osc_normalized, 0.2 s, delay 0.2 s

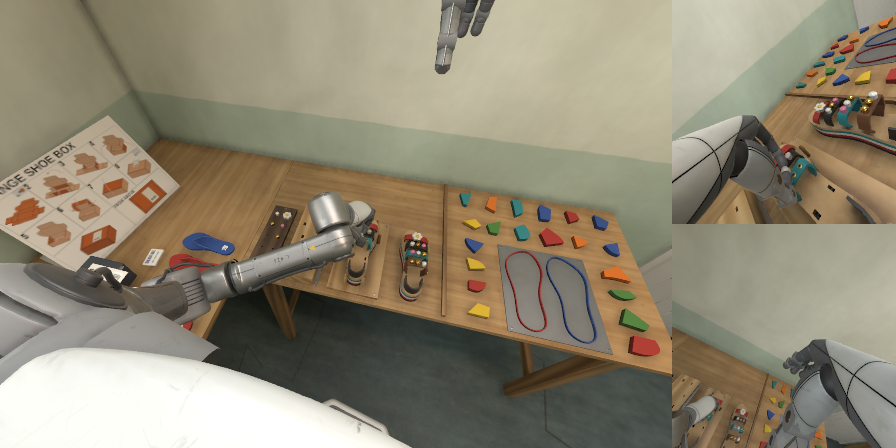R 546 70 622, 0 0 -100, 100 0 0, 104, tips 9 -10 133, 25 112 135, 7 113 135, -11 113 131. L 593 165 99, 6 -2 -100, -97 24 -6, 0, tips 18 -39 122, 19 -62 123, 7 -48 68, -12 -47 60. Base. Head 24 52. Camera 125 32 763, 56 25 -79, 41 -91 0

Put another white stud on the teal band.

[0.000, 0.000, 0.000, 0.000, 0.000, 0.000, -1.00, 0.000, 0.000, 0.000, 0.000, 0.000, 0.000, 0.000, 0.000, 0.000, 0.000, 0.000, 0.000, 0.000, 0.002, -0.016, 0.000, 0.000, 0.000, 1.00, 0.000, 0.000, 0.000, 0.000, 0.000, 0.000, 0.000, 0.000, 0.000, 0.000, 0.000, 0.000, 0.000, 0.000, 0.000, 0.000, 0.000]
